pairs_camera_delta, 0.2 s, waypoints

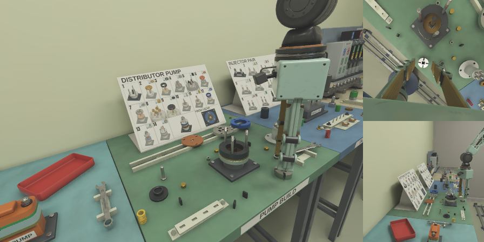R 270 87 462, 9 92 37, 36 -38 85, 61. Base. Camera 344, -9 -92 -37

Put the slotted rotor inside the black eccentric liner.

position x=+3 y=+18 z=+6 | base forward=+0 left=+0 turn_left=+0.0
